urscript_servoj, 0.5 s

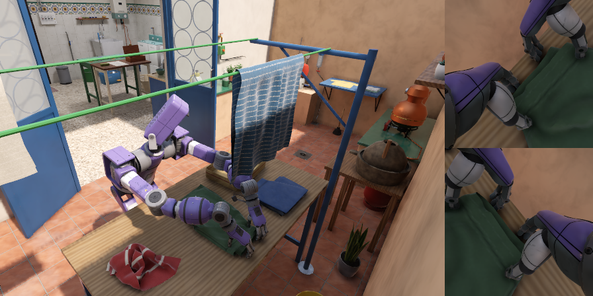R joints 120 8 -73 41 67 -63 11, 747 -42 20, -6 -3 -100, 93 35 -7, 74, tips 14 3 125, 21 91 125, 4 92 125, -13 91 122. L joints 120 16 -76 48 71 -63 10, 743 83 19, -6 3 -100, -93 36 7, 65, tips 15 -7 125, 22 -87 126, 4 -87 125, -13 -87 121. Torso joints 261. Base. Camera 1159 -722 995, -53 68 -50, 77 63 4
servoj([2.0923, 0.1447, -1.2655, 0.7121, 1.1692, -1.1046, 0.1933]) # right
rq_move(59) # right
set_thumb([0.014, 0.003, 0.125]) # right
set_index([0.021, 0.091, 0.125]) # right
set_middle([0.004, 0.092, 0.125]) # right
set_ring([-0.013, 0.091, 0.122]) # right
servoj([2.0971, 0.2769, -1.3221, 0.8315, 1.2447, -1.0920, 0.1810]) # left
rq_move(82) # left
set_thumb([0.015, -0.007, 0.125]) # left
set_index([0.022, -0.087, 0.126]) # left
set_middle([0.004, -0.087, 0.125]) # left
set_ring([-0.013, -0.087, 0.121]) # left
set_torso([0.261])
set_base([0.000, 0.000, 0.0000])

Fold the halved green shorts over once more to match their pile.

servoj([2.0819, 0.1388, -1.2651, 0.6990, 1.1659, -1.0920, 0.1868]) # right
set_thumb([0.015, 0.002, 0.125]) # right
set_index([0.021, 0.092, 0.125]) # right
servoj([2.0852, 0.2759, -1.3217, 0.8257, 1.2407, -1.0808, 0.1763]) # left
rq_move(79) # left
set_thumb([0.015, -0.006, 0.125]) # left
set_index([0.021, -0.087, 0.126]) # left
set_middle([0.004, -0.088, 0.125]) # left
